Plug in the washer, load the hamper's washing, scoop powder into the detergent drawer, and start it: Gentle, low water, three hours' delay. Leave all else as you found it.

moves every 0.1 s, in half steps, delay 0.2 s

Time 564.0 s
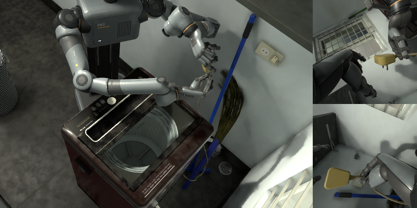C559 R598773448559470575581514443000t516536624i524550624m506553624r487548621e462791441 L595736449595526481519500598087t517511623i529396624m506418623r487460567e606776528

Li500499500
Lt500501500
hold
hold
hold
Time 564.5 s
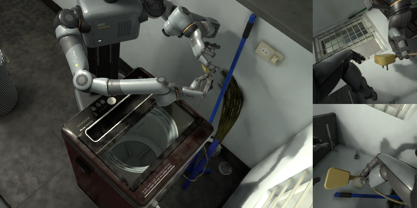C559 R598773448559470575581514443000t516536624i524550624m506553624r487548621e462791441 L595736449595526481519500598096t517513622i529394623m506393624r487460567e606776528

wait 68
R502508486498506502500 L497514492492494497500t500498501i500502501m500502500
R504520469494510503500 L492528483485488492500t500496502m500503500
R502524459490512503500 L491536477482484490500i500503501m500504500
R502526459490514503500 L491536477480484491500t500499500
R503524461490514503500 L489534479480484491500t500497501i500503501m500501500
R503524461490514503500 L489534481482484490500t500495501i500504500m500503500
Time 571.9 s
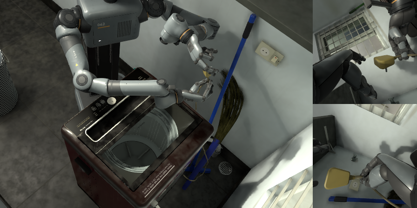C559 R599777441564475572576513436000t516536624i524550624m506553624r487548621e462790441 L594742445597520488510510599096t517509623i529397624m506397624r487460567e605778526

R505522461490512503500 L491534479482484490500t500494501i500502500m500502500
R505524461490512503500 L491534477482486490500t500490502i500503501m500504501r500500498
R505524461490514503500 L491534477480486491500t500498500i500503500m500505500r500500501
R503524463490514503500 L491534479481484493500t500498500i500502500m500502500r500501500
R503524465490512503500 L491534479483484492500t500493501i500504500m500504500r500500498
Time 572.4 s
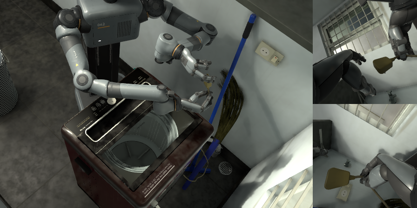C559 R600784430573484566568508427000t516536624i524550624m506553624r487548621e463791441 L592750440599510499498526596084t517501625i528401625m506400625r487460566e602783520

R503522465492512503500 L491532481484486490500t500499499i500500499r500500501
R503514477496508501500 L494520489489492493500i500503499m500503500r500500501
R501504492498504500500 Lt500500499i500501500m500503500r500500501
L500500502t500488501i500506501m500507500r500500498
Lt500502500i500501500m500500499r500499500
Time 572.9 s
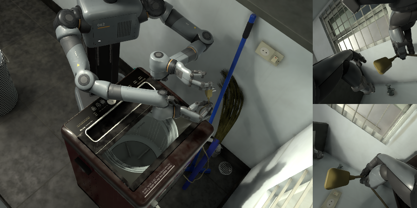C559 R601790422580489559560504420000t516536624i524550624m506553624r487548621e464792442 L590758436599505510489540591077t517499624i528406625m506406625r487460567e599786514

Lm500498500r500500501
hold
hold
R500498500 Lt500501500i500499500
R500498500
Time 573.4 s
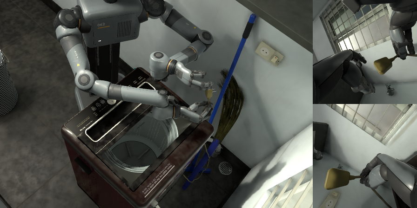C559 R601790422580490559560504420000t516536624i524551624m506553624r487548621e464791442 L590758436599505509489540591077t517500624i528407625m506406625r487460567e599786514

L498498500
hold
hold
hold
hold
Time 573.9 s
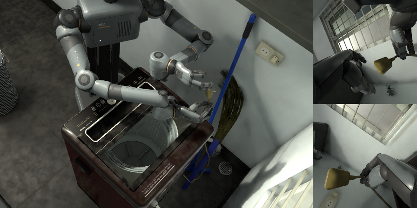C559 R601790422580490559560504420000t516536624i524551624m506553624r487548621e464791442 L590757436599505509489540591078t517501624i528406625m506406625r487460567e599786514

hold
L507518491497498505500t500499500i500501500m500501500
L516538482491498509500t500493501i500504501m500504500r500500498
L517546479493498507500t500499500i500500499m500501500r500500499
L512542482t500493500i500503500m500503500
L506532487t500501500i500500499m500500499r500500501
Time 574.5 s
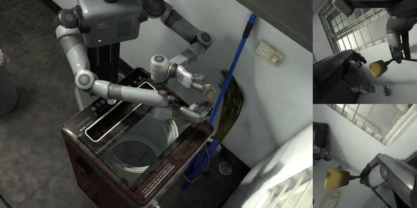C559 R601790422580490559560504420000t516536624i524551624m506553624r487548621e464791442 L592764433599510511486543589072t517497624i528408625m506409625r487460566e598790514

L505522489t500496500i500503501m500503500
L503516493t500503499i500499500m500499500
L501512496
Li500499500
Lt500501500
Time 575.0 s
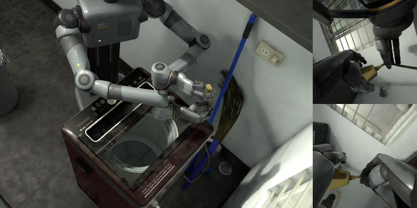C559 R601790422580490559560504420000t516536624i524551624m506553624r487548621e464791442 L594770430599510511486543589071t517497624i528409625m506409624r487460567e597792514

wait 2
L500500500
Lt500496500i500501500m500503500
L502500500501500504500i500504500m500504500
L502498500501500506500e502494500
Lt500497500i500499500m500501500
